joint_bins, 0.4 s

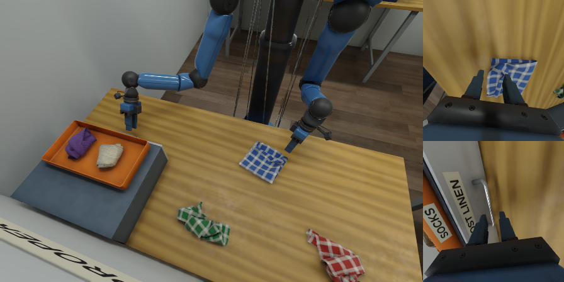R joints 49 16 98 26 -91 -135, 497 -544 88, 57 2 -82, -82 -2 -57, 27. L joints 5 -16 139 12 -110 -109, 352 194 82, 23 -18 -96, 91 -32 27, 43. Torso joints 650. Base. Camera 909 60 885, -49 -22 -84, -35 94 -4

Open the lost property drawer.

125 137 99 128 148 121 74 128 128 128 128 128 128 116 128 128 128 128
